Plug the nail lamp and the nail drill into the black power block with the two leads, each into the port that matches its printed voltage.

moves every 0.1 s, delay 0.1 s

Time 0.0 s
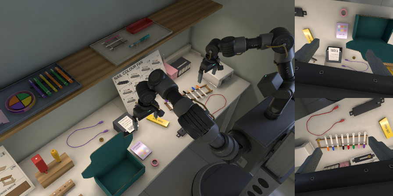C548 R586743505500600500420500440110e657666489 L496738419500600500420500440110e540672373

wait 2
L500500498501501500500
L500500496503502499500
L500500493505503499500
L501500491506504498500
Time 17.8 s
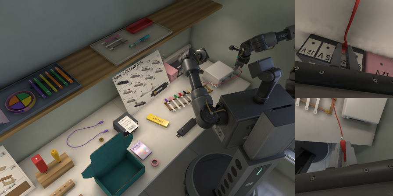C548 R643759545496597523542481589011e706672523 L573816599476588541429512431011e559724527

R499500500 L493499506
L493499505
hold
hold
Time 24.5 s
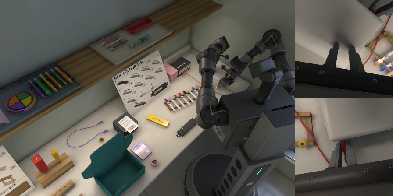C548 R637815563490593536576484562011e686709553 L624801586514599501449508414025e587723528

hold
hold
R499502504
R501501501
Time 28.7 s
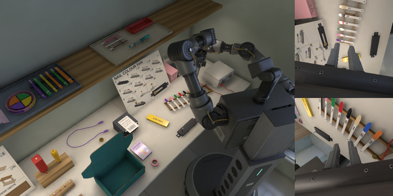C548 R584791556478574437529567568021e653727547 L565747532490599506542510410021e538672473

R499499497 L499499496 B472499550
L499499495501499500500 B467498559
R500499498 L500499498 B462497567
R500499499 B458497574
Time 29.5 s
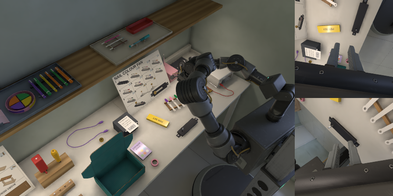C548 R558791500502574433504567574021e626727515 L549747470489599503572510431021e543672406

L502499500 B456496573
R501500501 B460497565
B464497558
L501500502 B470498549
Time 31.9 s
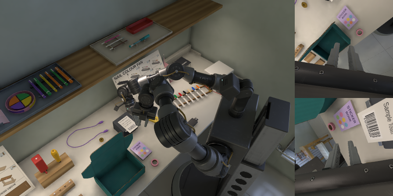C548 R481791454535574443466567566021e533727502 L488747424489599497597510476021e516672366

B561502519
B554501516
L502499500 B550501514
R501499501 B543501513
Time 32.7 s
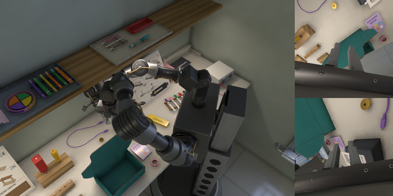C548 R439791457541574446460567562021e486727510 L449747428489599496599510486021e482672372

hold
hold
hold
hold
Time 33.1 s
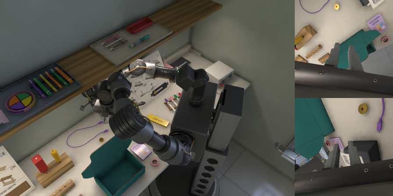C548 R437791458540574447460567562021e483727510 L447747429489599496598510486021e480672373

hold
hold
hold
R499504495500503501500 L498507502505501499500 B500500500
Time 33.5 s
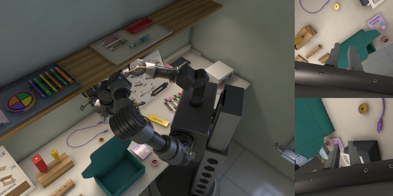C548 R437791458540574447460567562021e483727510 L447747429489599496598510486021e480672373

R496509490501508502500 L493518505510502499500
R493516482502515503500 L485534509519504497500
R491520478503521505500 L478545515526505496500
R493518482504524507500 L471549522529508495500
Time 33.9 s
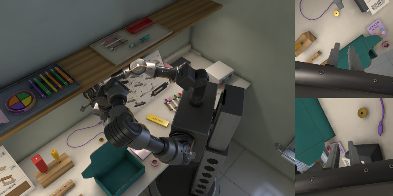C548 R436794454533576444465565567021e483728513 L444754431491599509598510484021e473679365

R496512490506525508500 L466548529528510495500
R500504501506524508500 L464545537522514495500e464552495
R503498510505522507500 L466542541515517496500
R503495517503520507500 L471542544508521498500
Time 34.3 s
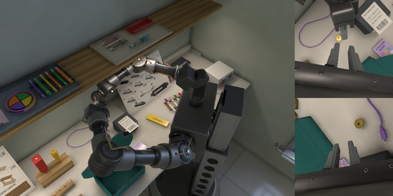C548 R434800449506582443484557580021e485728525 L432773442502590543596509475021e457702354

R503493521502518507500 L477544546503525500500
R503493524501516507500 L481545547499528502500
R502492526501515506500 L485546547497529503500
R502492526500515506500 L488544546496529505500
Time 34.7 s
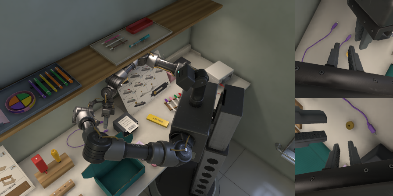C548 R435797457484583447500554584021e489726539 L422790459519587545584510446021e446713375

R502492523500513505500 L490541543496527505500
R502495518500510504500 L492531533497521505500
R501497511500506503500 L495520522498514504500
R501499505 L497509509499507503500
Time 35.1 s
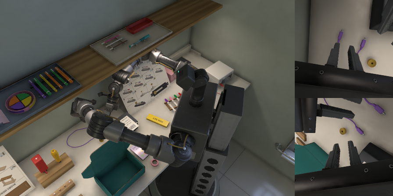C548 R436794466469582451511554583021e494725549 L418806475528591532559510419021e445722407

hold
R500500500
hold
R500500500 L500499501
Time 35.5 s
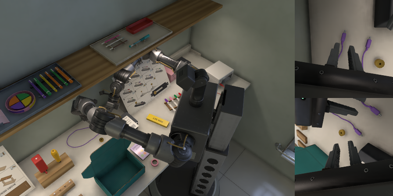C548 R436794468466581452512554583021e495725551 L417808478528592529553510416021e446724412

hold
hold
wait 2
L503507503500501500500
L505516506500502500500
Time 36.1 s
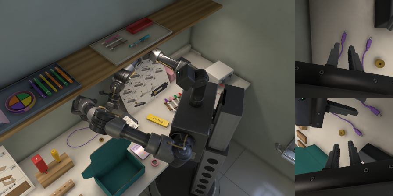C548 R436794468467581452512554583021e495725551 L417808478528592529553511416021e446724412

L508526509500503499500
L509530511500503499500
L509526509
L507519506
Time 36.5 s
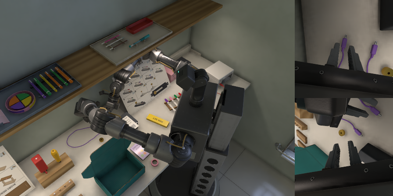C548 R436794468467581452512554583021e495725551 L420818482530591528550510414021e446729416

L504510503
hold
hold
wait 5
L500500499501500500479
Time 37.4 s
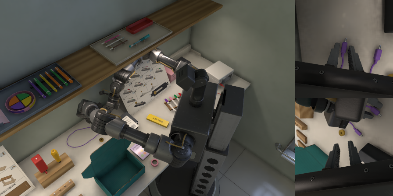C548 R436794468467581452512554583021e495725551 L421822483530591528550510414021e446733417

hold
hold
hold
hold
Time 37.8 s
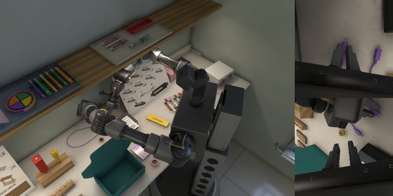C548 R436794468467581452512554583021e495725551 L421822483530591529550511414011e445733416

hold
R500500500500501500500 L500496500
R500500501500501501500 L498489499
R499501501501502503500 L494476495501499500500
R498502502502503505500 L487462490502499500500
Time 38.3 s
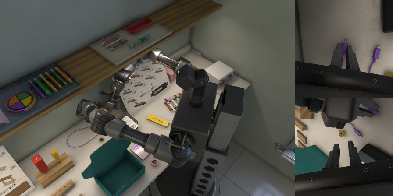C548 R436794468465581453513554583021e495725551 L421819482530591529550511414011e445732416

R496507500503502505500 L479451484504497500500
R492513497505499504500 L472448479506496500500
R487525491509492501500 L470450476506494500500
R480537483514482496500e478505450 L470455476504492500500
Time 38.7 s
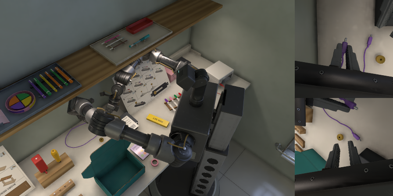C548 R434798468460581457510550586021e494726549 L412800476528589536554516417011e446722409

R481539483518473490500 L472463478502491500500
R487527491518468487500 L475474482501492500500
R497510502517467487500 L478483486501493500500
R505497511515467488500 L480490491501494501500
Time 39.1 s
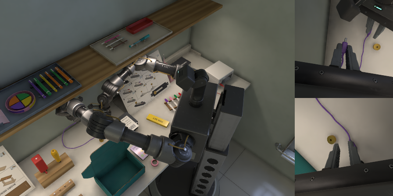C548 R427811463487594467481530593021e485727526 L401787467523588541563519425011e446716402

R508490513512473490500 L483495494500495501500
R507490511509481493500 L487498496500496501500
R504493507506489496500 L493500498
R502497504 L497500500
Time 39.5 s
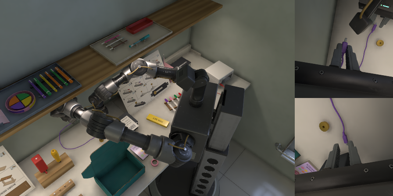C548 R430808467508598481453520586021e485723506 L395785465520588543567520429011e446718402

hold
hold
hold
R501509499500500499500
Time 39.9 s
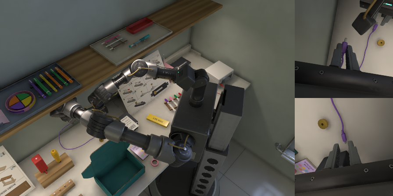C548 R430808468509598483451519585021e485722503 L394785465520588543568520429011e446718403

R503518497
R504528495
R504532495
R503529496
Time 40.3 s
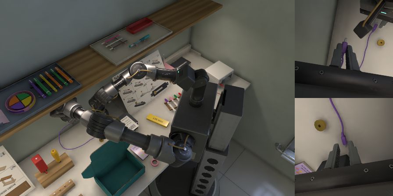C548 R431816466510598483452520585021e484726503 L394785465520588543568520429011e446718403

R502521497
R501511497
hold
hold
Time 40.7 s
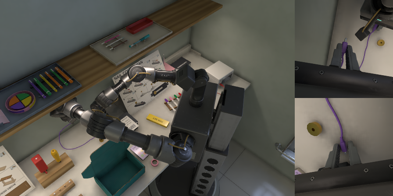C548 R432823465510598483452519585021e482732503 L395785465520588543567520429011e446718403

hold
R500502499500500500479
hold
hold
R501502499499499499500
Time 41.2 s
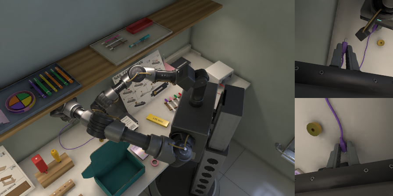C548 R432823465509598484452519586012e482732503 L395785465520588543567520429011e446718403

R501500499 L500499499501499500500
R500495499499501500500 L500495498504497501500
R500486498498503500500 L501488495509495503500
R500469493495511501500 L502477490516491506500
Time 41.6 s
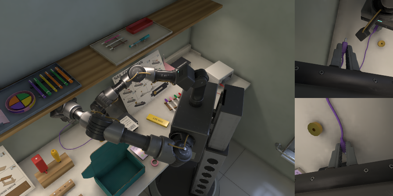C548 R432821465510598482453520586011e483731504 L394783464517586549570525433011e445717396

R501456487491520501500 L503466486522487509500
R502451481486530503500 L504462483522486512500
R503453479483535504500 L505465482520487512500
R504456481482538506500e510494557 L506469482516487511500
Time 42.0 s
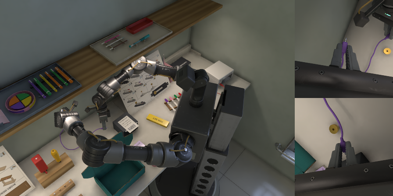C548 R432805459499595468479531593011e484724514 L395772459497572570574548453011e446716370

R506458484482539507500 L507472480513486510500
R512460489483539508500 L511473473511484510500
R519461498483537508500 L515472465509481510500
R529464512484532507500 L520473455506475509500
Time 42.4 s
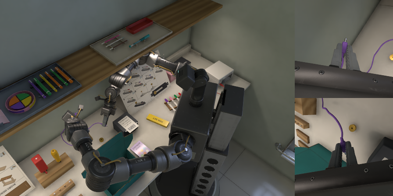C548 R435789454468583455523553582011e489723535 L399761449472556578573565479011e453718346

R538469524484525506500 L524473448504470507500
R543476532486517504500e529491548 L527476445502469506500
R543482534488511502500 L526479446501470504500
R533489527492506501500 L520485458500477502500
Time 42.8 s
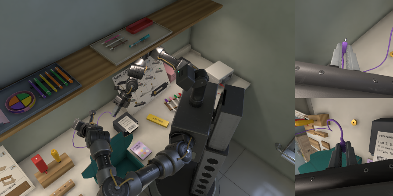C548 R452776465446569452542571556011e501719558 L410749426435547560567573515011e469715324

R522494519495503500500 L512491472500484501500
R510499509498501500500 L504497486499491500500e506486502
R503500503 L500500495e503490503
hold
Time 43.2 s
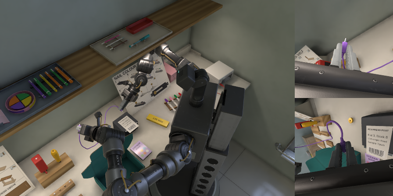C548 R458774470444566450542574552011e506719565 L413747419427546550563574524011e473711323

hold
L500500500
hold
hold
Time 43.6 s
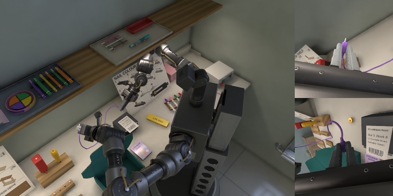C548 R458774470444567451542574552011e506719565 L413747419427547550563574524011e473710323

hold
hold
B498500494
B494500482
B490500469
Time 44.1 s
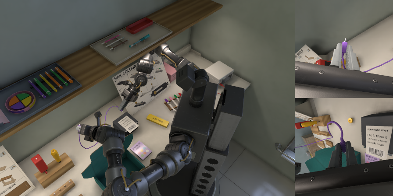C548 R458774470444567451543574552011e507719565 L413747419427547550563574524011e473710324

R502499502 L502498502 B486501457
B482501447
L501499502 B480501439
B478501434
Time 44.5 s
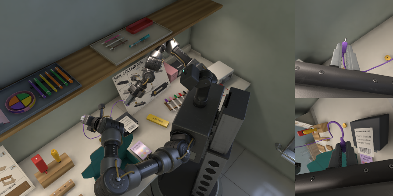C548 R468774482438567458549574546011e529719570 L417747437434547559566574516011e464710335

R501500500 B476502428
L500500500 B475502424
B474502424
B475502428
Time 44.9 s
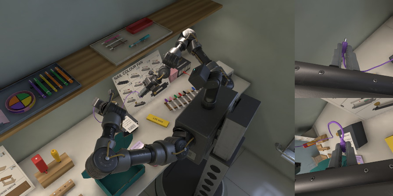C548 R490774499431567473558574534011e567719572 L429747467448547572568574501011e453710356

B476502430
B478501436
B482501446
B485501453
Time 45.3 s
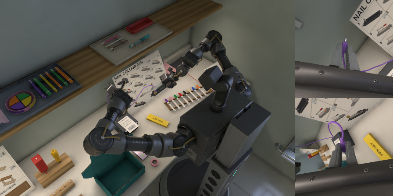C548 R513774510426566488563574521011e604719565 L448747491464547581566574487011e447710378

L499501499 B488501462
R499500500 B492500475
L499500498 B496500488
R498500499
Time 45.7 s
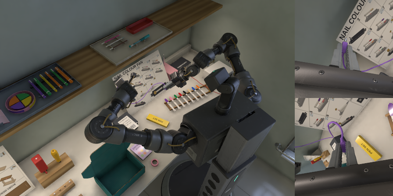C548 R527774515425566496565574514011e624719558 L460747503474547585564574479011e446710391

hold
R499500500
hold
hold
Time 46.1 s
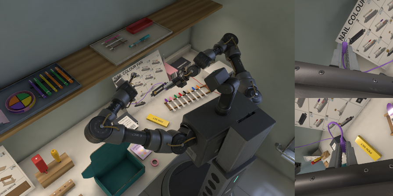C548 R527774514426567497566574514011e624719558 L459747503474547585564574479011e446710391

hold
R505501507500505499500 L506502505499498498500
R512503517500511497500 L514503512498495495500
R523506533500520494500 L529506523496491491500
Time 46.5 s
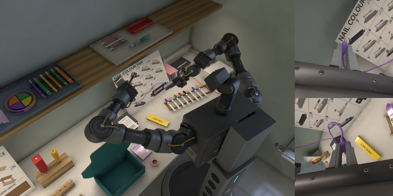C548 R527774515426567498566574512011e624719558 L460747504474547584565573479011e446709393

R533509546499528491500 L540508532495487488500e533451569
R540510554498533489500 L547511539495485486500e545450579
R544511557497536489500 L550511540495483484500
R546510557496538489500e509475489 L550512540495483482500
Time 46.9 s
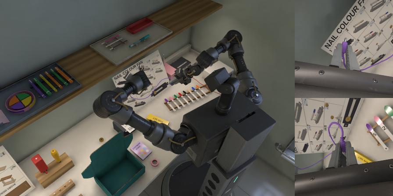C548 R541778534439576524574565482011e629710555 L477751517469558575580558488011e463689425

R547509556494538489500e511471486 L549512539496483482500
R549506555492538490500e514470485 L547513538498483482500
R550505553491538491500e515482491 L546512537499483483500
R549506551489538492500e514488494 L544511536499483483500
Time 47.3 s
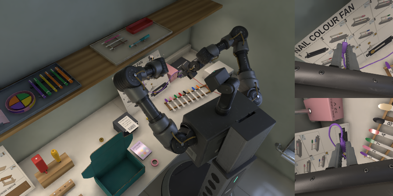C548 R557782554464584540565553445011e633701551 L493756531468568566592540504011e478685444

R547508550488537494500e512495497 L541512534500483484500
R543510548488537496500 L538511531501484484500
R538514545488537497500 L535511529502485485500
R532519543487538499500 L533510528502486485500
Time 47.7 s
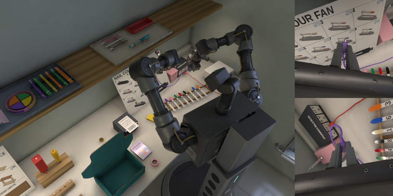C548 R576785574492593536531537412011e639700550 L510760544469576558595518526011e494688461

R526524541487537500500 L530510526503486486500
R520529540488537502500 L528509524504487486500
R515533539489537504500 L527508524504487487500
R510538538490537506500e486536514 L527508525505487486500
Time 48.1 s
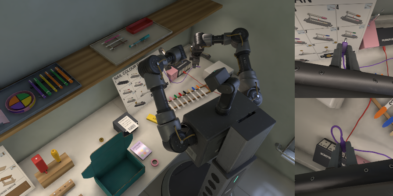C548 R587794590507598518482519404011e637710556 L523764555474580555589498545011e503694472

R507541537491535507500e484538512 L528509525506487486500
R503538531494529506500e484537510 L527509524507487487500
R500532523496521505500e487531507 L524507521506489489500
R498523514498513504500 L520505517506491490500
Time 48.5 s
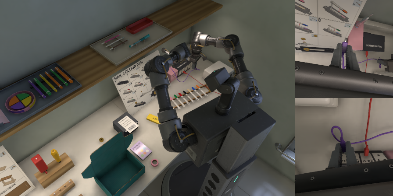C548 R591809605504600502438504422011e631725561 L534768565479580556578479559011e511701480

R498516508499507502500 L515504513505493492500
R497509504 L509503508
L503501503501498499500
R500500500 L500500500501499500500
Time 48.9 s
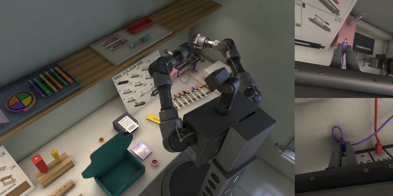C548 R590817609500600500428500430011e627732562 L540770571482579559568467565011e516705483

hold
hold
hold
R496500503
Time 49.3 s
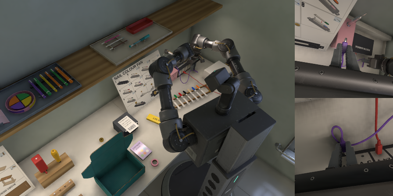C548 R590817609500600500428500430011e627732562 L540770571481578560568466566011e516705483

R493499506
R492499506
R493500506
R494500505
